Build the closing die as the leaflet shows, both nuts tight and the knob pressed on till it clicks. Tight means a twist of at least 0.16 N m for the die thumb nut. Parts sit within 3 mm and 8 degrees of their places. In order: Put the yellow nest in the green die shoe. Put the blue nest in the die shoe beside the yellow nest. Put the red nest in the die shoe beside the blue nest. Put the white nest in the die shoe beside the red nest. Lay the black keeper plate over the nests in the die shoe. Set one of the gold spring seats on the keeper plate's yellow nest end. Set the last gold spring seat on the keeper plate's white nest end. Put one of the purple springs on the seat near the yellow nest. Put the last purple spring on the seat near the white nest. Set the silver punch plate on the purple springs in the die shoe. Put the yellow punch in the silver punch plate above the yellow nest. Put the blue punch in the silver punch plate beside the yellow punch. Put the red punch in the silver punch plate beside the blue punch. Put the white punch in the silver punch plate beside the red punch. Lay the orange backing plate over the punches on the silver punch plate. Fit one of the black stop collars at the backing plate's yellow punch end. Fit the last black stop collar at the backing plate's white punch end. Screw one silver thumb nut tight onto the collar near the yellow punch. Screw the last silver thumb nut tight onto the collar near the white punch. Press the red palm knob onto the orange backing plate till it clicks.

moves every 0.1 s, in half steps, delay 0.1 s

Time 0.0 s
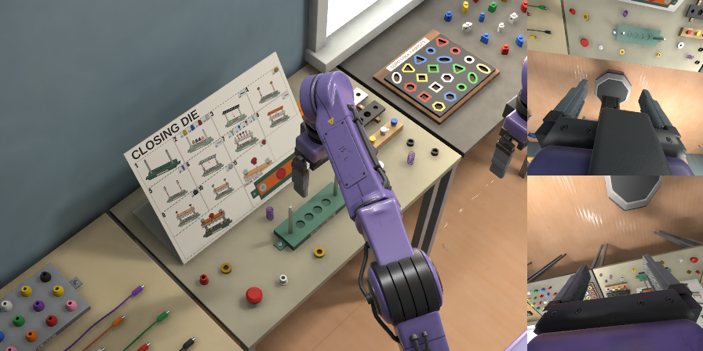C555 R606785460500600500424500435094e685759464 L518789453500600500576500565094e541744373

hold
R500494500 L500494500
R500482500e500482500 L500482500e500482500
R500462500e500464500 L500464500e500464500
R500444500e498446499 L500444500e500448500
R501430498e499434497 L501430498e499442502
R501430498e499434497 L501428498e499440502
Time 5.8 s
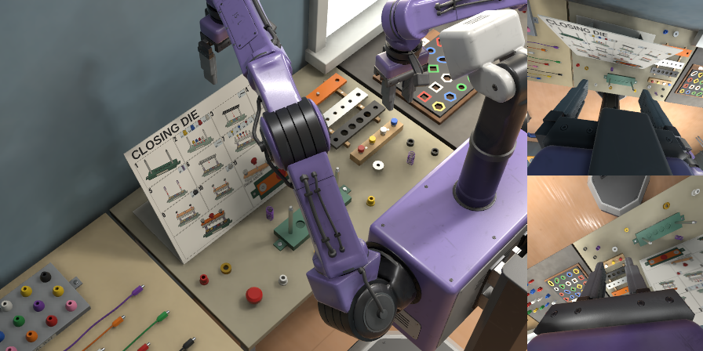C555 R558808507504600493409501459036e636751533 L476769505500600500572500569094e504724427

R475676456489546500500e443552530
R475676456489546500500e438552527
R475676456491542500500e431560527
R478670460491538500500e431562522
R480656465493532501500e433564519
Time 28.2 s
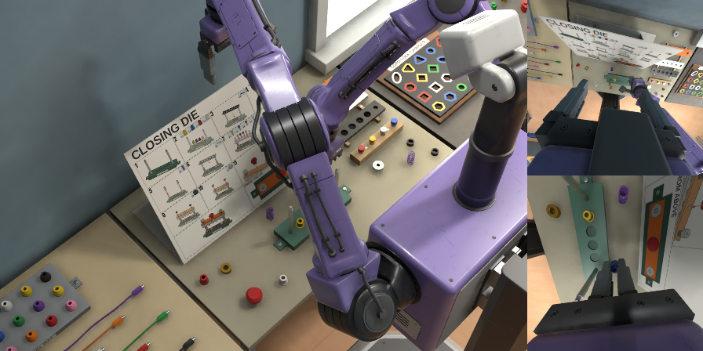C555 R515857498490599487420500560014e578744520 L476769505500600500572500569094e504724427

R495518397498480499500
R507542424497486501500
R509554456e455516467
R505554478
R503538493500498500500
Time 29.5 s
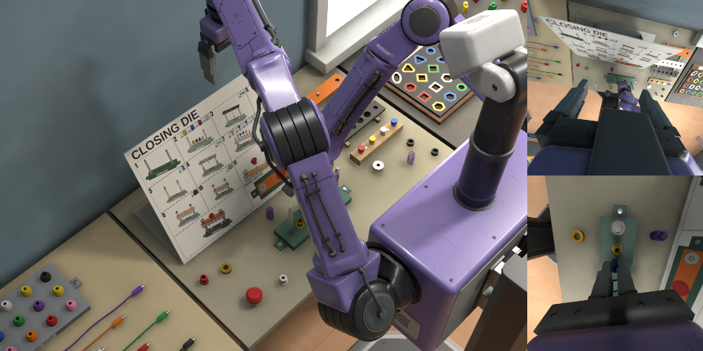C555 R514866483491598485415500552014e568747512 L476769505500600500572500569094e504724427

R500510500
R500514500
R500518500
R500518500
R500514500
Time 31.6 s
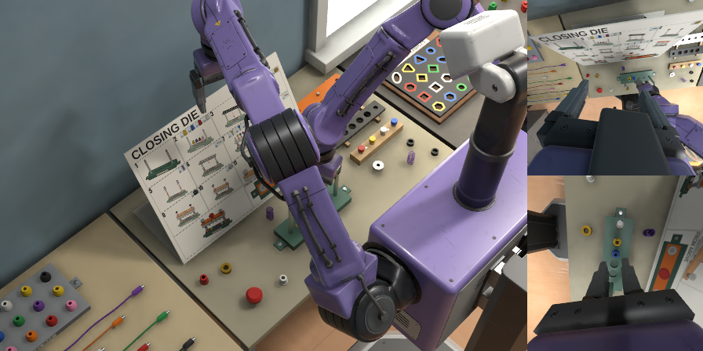C555 R517847487493599487409499541025e581735516 L471788492500600499596500528062e495719413

R581446599517382496500e607506564 L473646403503634499482
R594472615516370498500e619526572 L473646403503638499500
R607494630513366499500e633544576 L473646403500640500500
R615510636511366500500e647558573 L473646403499640502500
R621522638506370501500e656572562 L471646402495638507500e413576434
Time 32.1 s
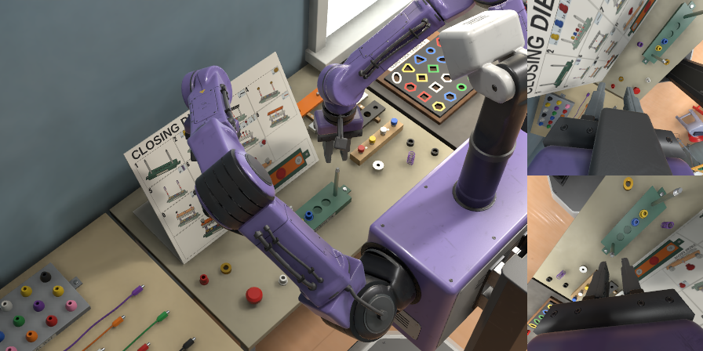C555 R533838506501600495406499467025e604739529 L465816474500600500583500445036e477727398

R621530638505376502500e658580548 L469646401493636510500
R617534632504386502500e653582530 L465648400494632515500
R608534622505398502500e642580514 L465646401494626519500
R589530596504422502500 L466642409497612521500
R565524570504444502500 L470632419500596520500
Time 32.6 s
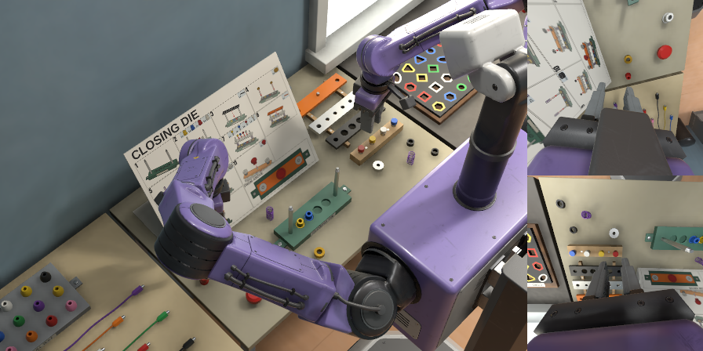C555 R554843531500600499454499411025e632754535 L459844455492600499512500401036e464742386

R541516542503468499500 L478608440502570516500
L486582461501546512500
L494550480501526507500
hold
L499510497
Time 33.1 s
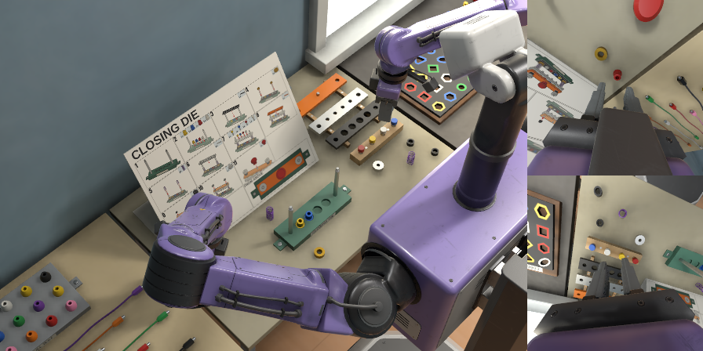C555 R561845538500600500472500404025e638758535 L456862446484599504473500404036e461749383

hold
hold
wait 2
L500514500
L503530499
L503548499e489528519
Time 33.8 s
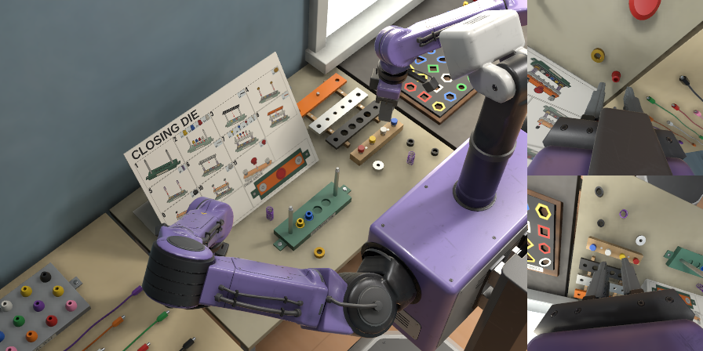C555 R561845538500600500472500404025e638757535 L456863446483599505471500404036e460750384

L503556499
L501548498
L500534500
hold
hold
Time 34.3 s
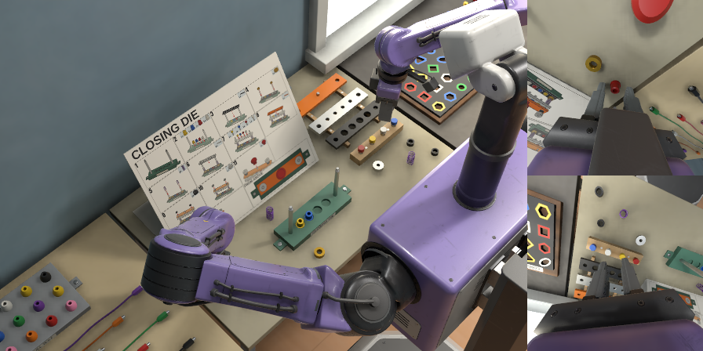C555 R561845538500600500472500404025e638757535 L456872445484599505471500404036e459755388

hold
L501502498500500500464
hold
hold
L500500500
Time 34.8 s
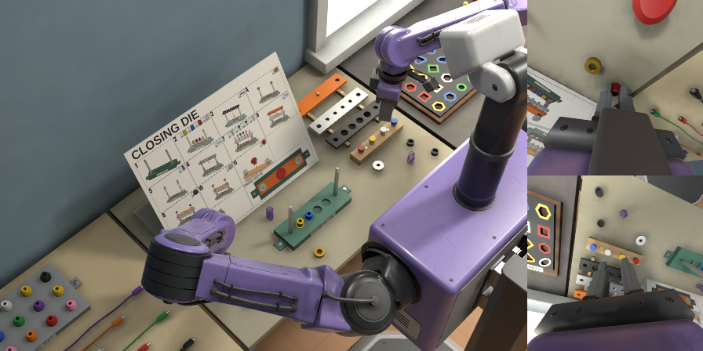C555 R561845538500600500472500404025e638757535 L456873445483599505471500404014e459755388

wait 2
L500486500
L505470504500502500500
L522450525499520497500
L546440549498544495500e509474504
L576442581495568491500e510480533
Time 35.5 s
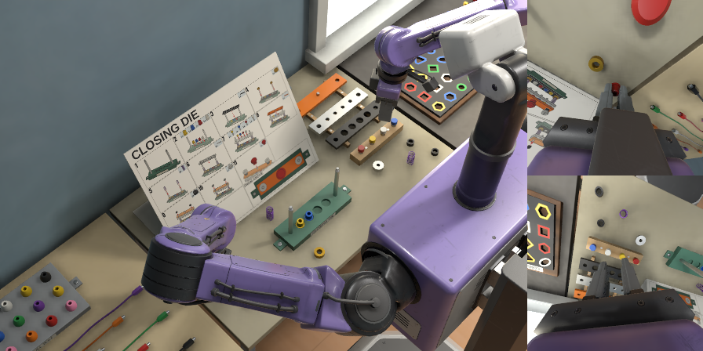C555 R561845538500600500472500404025e638757535 L458867448485599506464500407014e460752387

L599454602493584490500e510492561
L614466618493596490500e513502589
L620472625494602493500e518512599
L624474626496602494500e522518604
R500500500 L626476625498598495500e530520607
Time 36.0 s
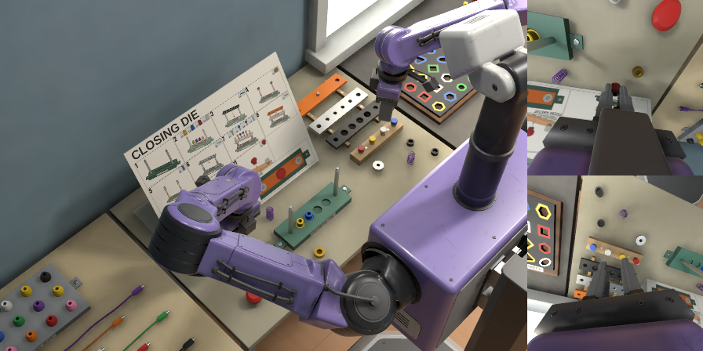C555 R561845538500600500472500404025e638757535 L478860469494600507418499443014e463752402

L631478619501602498500e532526601
L635480611504606500500e533530593
L633484591509612500500e525536572
L626488566512612499500
L618496534512602497500
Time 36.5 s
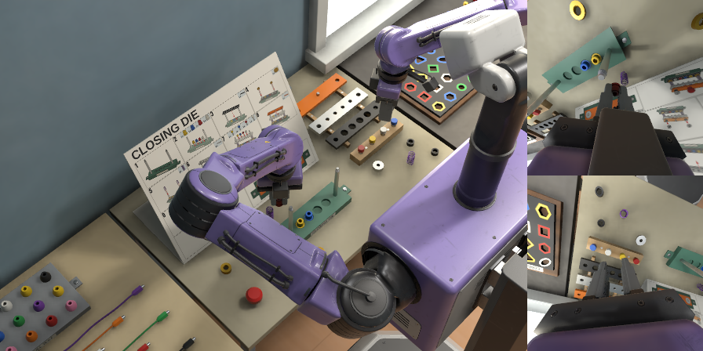C555 R561845538500600500472500404025e638757535 L502856488501599511400500508014e468757419

L610506509512586497500
L589528495509566495500
L565546491506546496500
L538556493e503544519
L519554495503514499500e501542513
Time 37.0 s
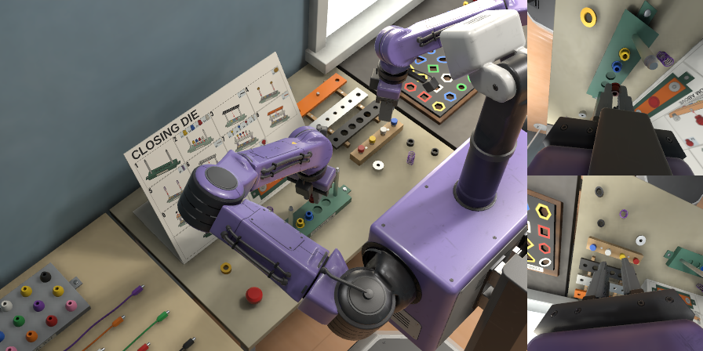C555 R561845538500600500472500404025e638757535 L519861489508599514413500550014e470763424

L508540497e500532509
Le500516504
hold
L500502500
hold
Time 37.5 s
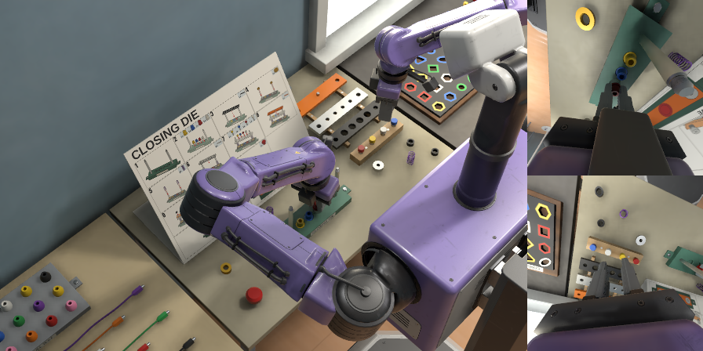C555 R561845538500600500472500404025e638757535 L520866489509598515415500552014e470767425

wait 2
L501502498
L503506499
L503512499
L503516499
L500518500
L500518500
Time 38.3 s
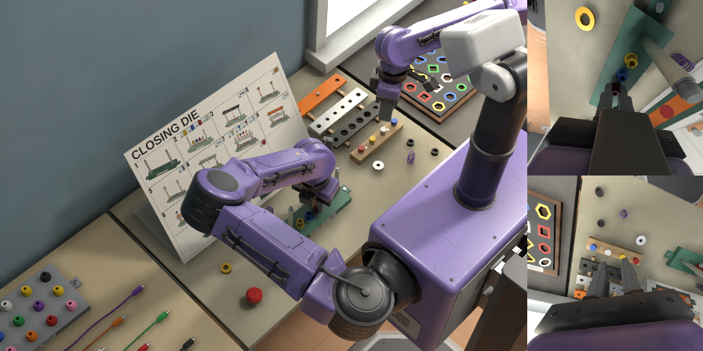C555 R561845538500600500472500404025e638757535 L520868489509598515415500552014e470768426

hold
L500508500
hold
hold
L500502500500498500511
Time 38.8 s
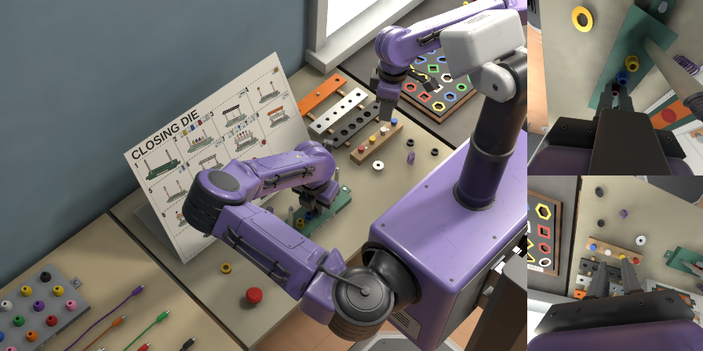C555 R561845538500600500472500404025e638757535 L520870489509598515415500552014e471769427

hold
hold
L500500500500500500500
L500498500
L500486500
L502470496
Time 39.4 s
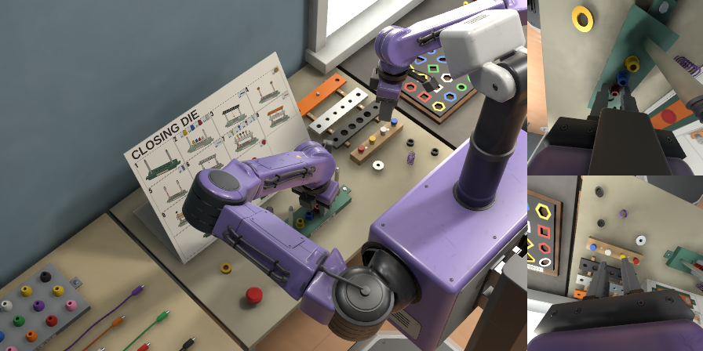C555 R561845538500600500472500404025e638757535 L520870489509598515414500552025e471769427

L505444483
L512426464500500500511e487448466
L514428432e479444449
L510446402e473448436
L487470376e461462411
